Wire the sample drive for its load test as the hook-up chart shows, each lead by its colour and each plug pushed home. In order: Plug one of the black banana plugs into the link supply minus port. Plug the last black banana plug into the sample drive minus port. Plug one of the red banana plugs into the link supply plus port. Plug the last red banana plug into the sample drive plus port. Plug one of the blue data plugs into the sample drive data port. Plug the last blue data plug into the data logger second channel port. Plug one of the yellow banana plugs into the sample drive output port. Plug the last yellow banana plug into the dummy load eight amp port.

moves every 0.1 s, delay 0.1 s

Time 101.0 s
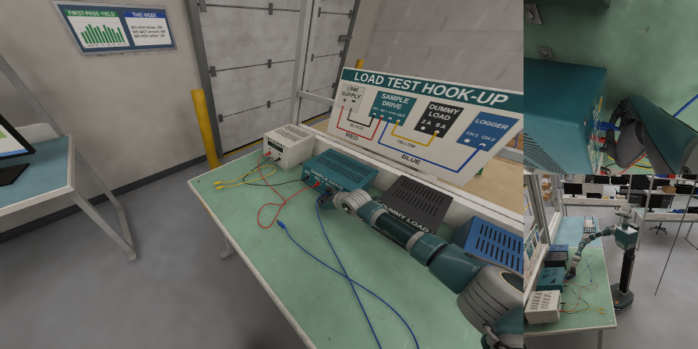C540 R572639384487514598494599486003t517534606i518561608m507544570r490540563l479540556e600585266 E520540

R501498494t500497500i499502499m500500502r500500502l500499504
R504498491t500499500i499500500m500500502l500500503
R505496487i500499500m500500502l500500502
R496491478t500501500r500500501
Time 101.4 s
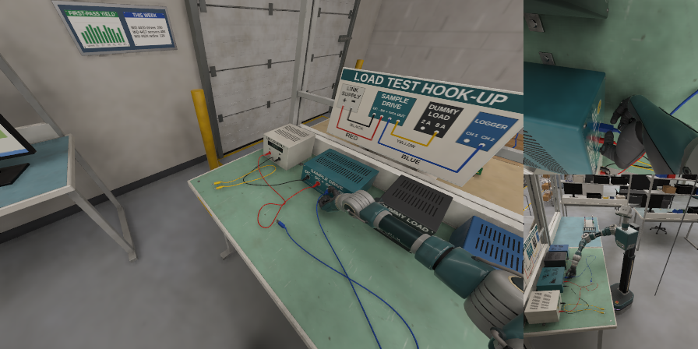C540 R573639381487514598494599486007t518532606i518562608m506544573r490540565l479539560e601585264 E520540

R484484471r500500501
R473480468e512495485
R468478470
R469480475
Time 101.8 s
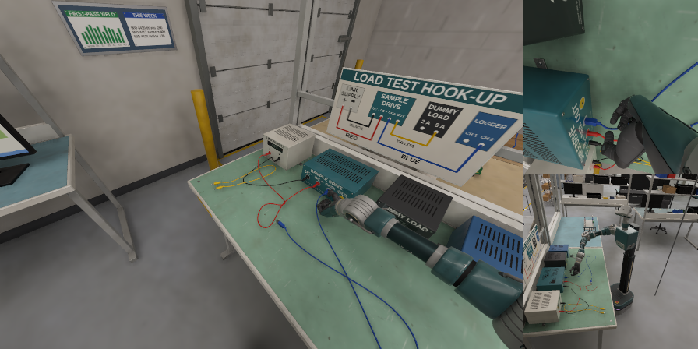C540 R566633370487514598494599486006t518532606i518562608m506544574r490540566l479539560e606584257 E520540

R475485481
R486491489
hold
hold
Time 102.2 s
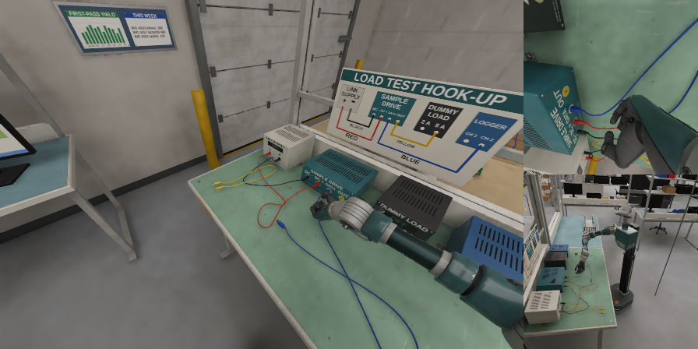C540 R559627364488514598494599486006t518532606i518562608m506544574r490540566l479539560e608584255 E520540

hold
E492501
E469502
E435503
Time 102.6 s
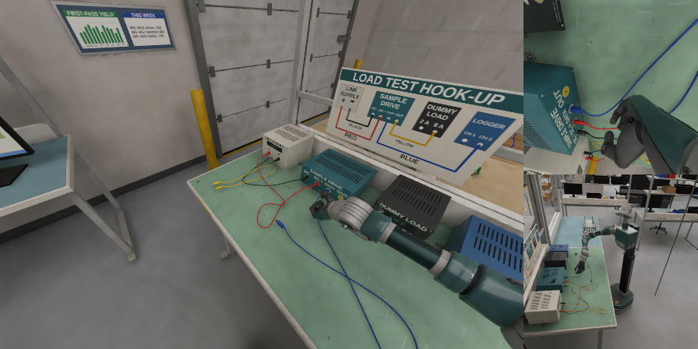C540 R557627364486514598494599486006t518532606i518562608m506544574r490540566l479539560e608584256 E519540

E401504
E377505
E370506
E382506
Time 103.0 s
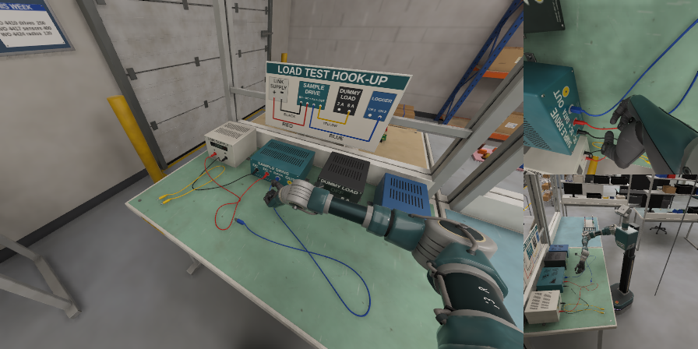C541 R500627376450514586500599485006t518532606i518562608m506544574r490540566l479539560e589583295 E497541

E411504
hold
R499499498
hold
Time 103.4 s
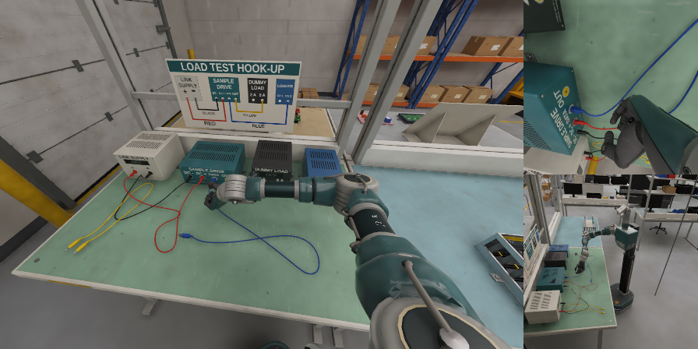C542 R447627367423514562506599486006t518532606i518562608m506544574r490540566l479539560e558583323 E476542

hold
hold
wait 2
R499499498500496493500t500499500i500501500
R499499496500491486500
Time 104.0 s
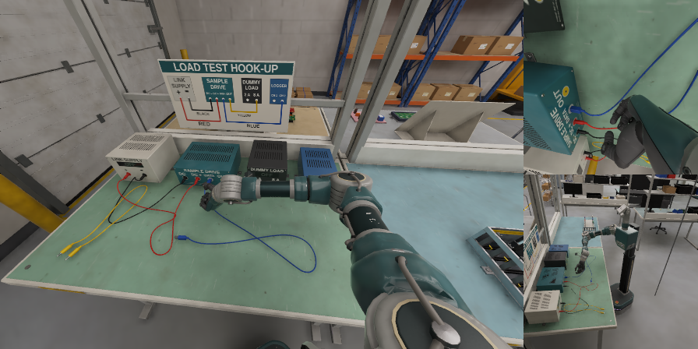C542 R445627365422514561507599486006t518532606i518562608m506544574r490540566l479539560e556582324 E475542

R497499494500486479500
R496501491500483475500t500499500
R495500489502481473500
R494500486504480472500
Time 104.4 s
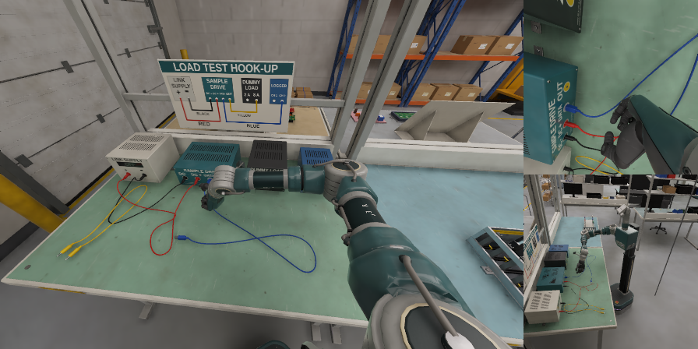C542 R444628363419534547533594489007t518531606i518563608m506544575r490540566l479539560e551575327 E475542

R493500483505480473500
R492501481507480474500
R491502478509479475500e464480503
R491502477511478476500e465481501
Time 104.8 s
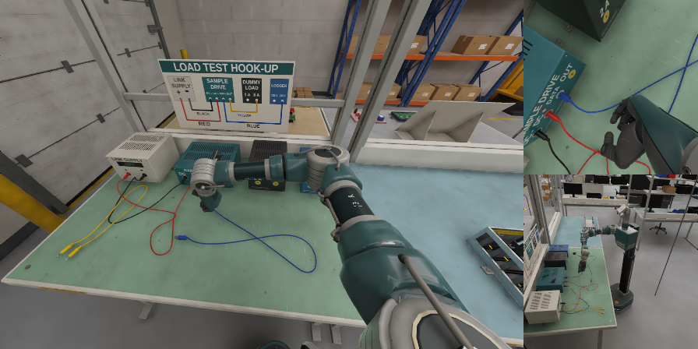C543 R442629356428564526569572513008t518531606i518563608m506544575r490540566l479539560e535565330 E475542

R490502476512477477500e467485499
R490503475513476479500
R489503474514475481500
R489502473515475483500
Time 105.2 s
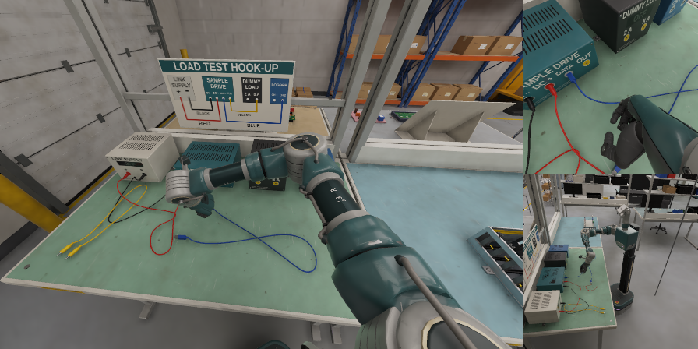C542 R439630347442580517577547543008t518531606i518563608m506544575r490540566l479539560e525560330 E475542

R489504472515474486500
R488504471515472489500
R488504470514471491500
R487505469513470493500
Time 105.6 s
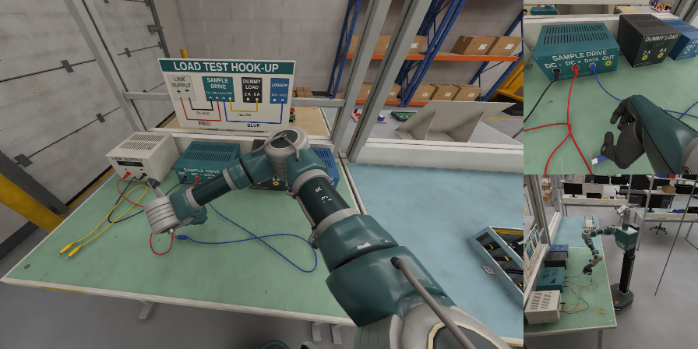C542 R435632337453587515561519577008t518531606i518563608m506544575r490540566l479539560e515556328 E475542

R488512473511469496500
R490519480509469498500
R493523490505474500500
R496524497502481500500e511514503
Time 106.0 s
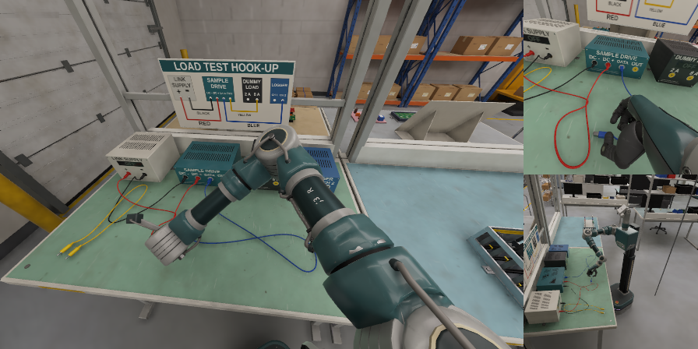C542 R431637326454588509523502597008t518531606i518563608m506544575r490540566l479539560e512555327 E475542

R499519501501490500500e510519502
R500513502e507516501
Re503510500
R499502499
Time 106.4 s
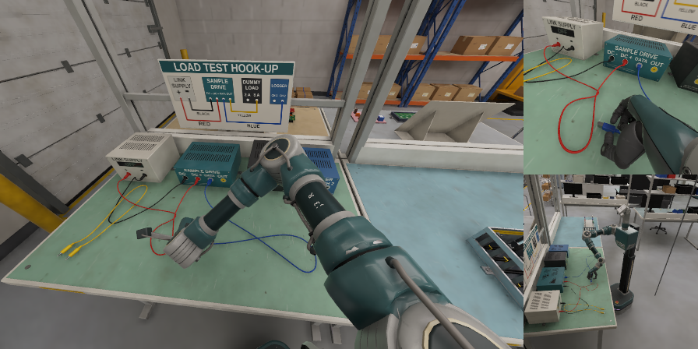C542 R430645326453588503506500600008t518531606i518563608m506544575r490540566l479539560e515561328 E475542

hold
hold
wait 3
R501503503
R503508506
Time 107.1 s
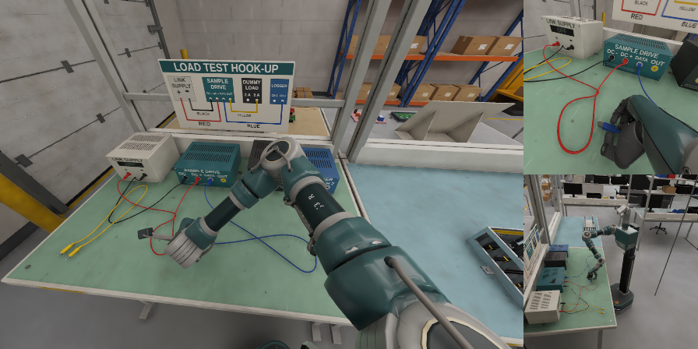C542 R430646326453588503506500600008t518531606i518563608m506544575r490540566l479539560e515563328 E475542

R503511506
R502511503
R500510501
R500509500
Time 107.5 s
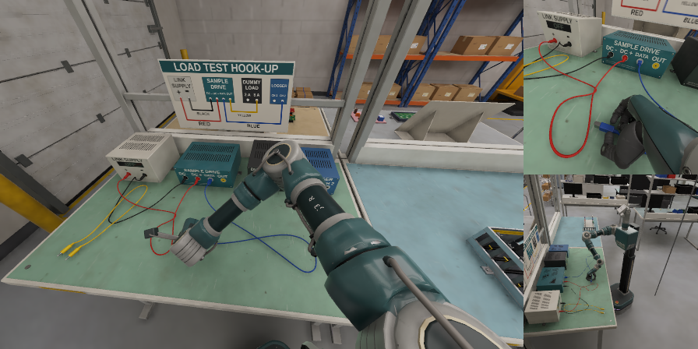C542 R431651328453588503506500600008t518531606i518563608m506544575r490540566l479539560e516565328 E475542

R499507499
R500505499
hold
hold
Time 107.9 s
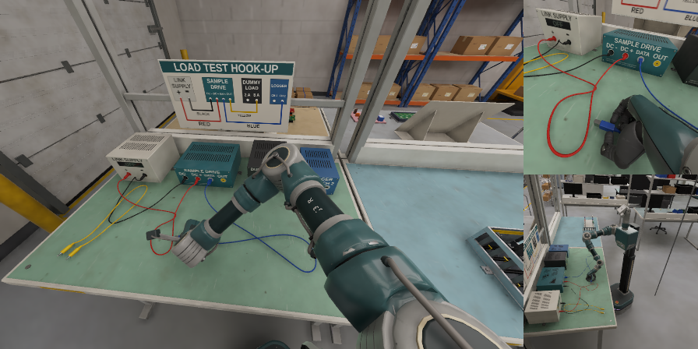C542 R430652329453588503506500600007t518531606i518563607m506544575r490540566l479539560e516567328 E475542

Rt499505501i500495501
R500504498
Ri500495500
Ri500495500
Rt500500498i501497498m500500499l500500499
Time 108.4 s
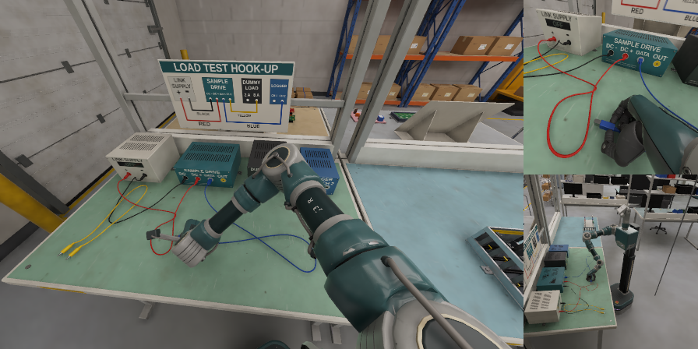C542 R430652329453588503506499600002t518535606i518559608m506544574r490540566l479539560e516567328 E475542

Rt500506496i501491495m500500497r500500497l500500497
Rt501512492i503487492
R500503498t501514493m500500497r500500497l501500497
R500501498t501515493i503486493m500500497r500500497l501501498
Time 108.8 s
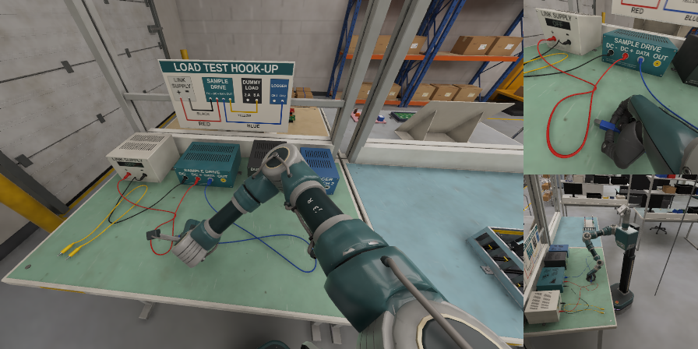C542 R430652329453588503506499600001t519534605i518558607m506544572r490540563l478539557e516567328 E475542

R500498498m500500497r500500497l501501498
R500492498t501515492m500500497l500501498
R500485498i503486491m500500497r500500497l500500498
R500479498t500511494i502489494m500500497l500500498
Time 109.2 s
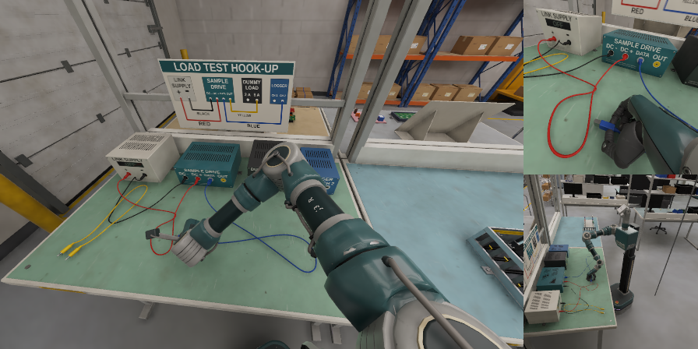C542 R431650328453588503506500600001t518535606i518558608m506544568r490540560l479540555e516566328 E475542

R500478498500499500500t500506497i502493497m500500497r500501497l500501498
R499480498m500500497l500501498
R499485499i501494496m500500497r500501498l500501498
R499492499m500501498r500501498
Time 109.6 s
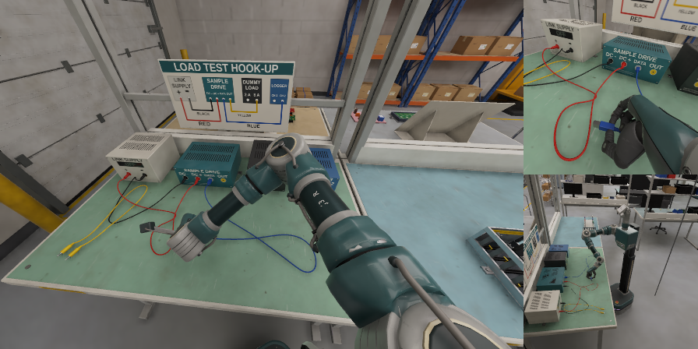C542 R431642328453588502505500600001t518535606i519557608m506544564r490541557l478541552e518560329 E475542

R500497499
hold
Rr499502500
hold
R500499499499501500500
R502497499495503500500
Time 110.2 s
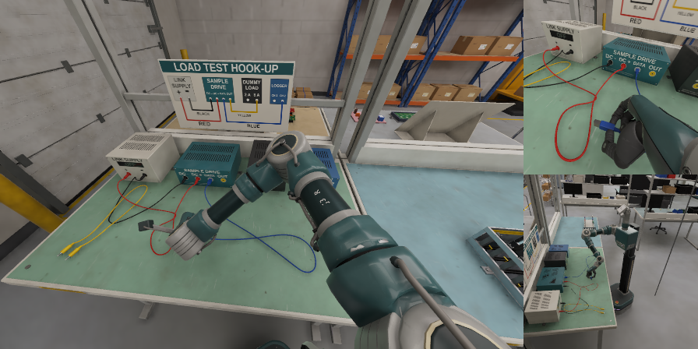C542 R431641328453588502505500600002t518535606i518558608m506545563r490543556l478542551e518559329 E475542

R505495500489506500500
R512494501483510501500
R519494502478513502500
R526494503476515504500
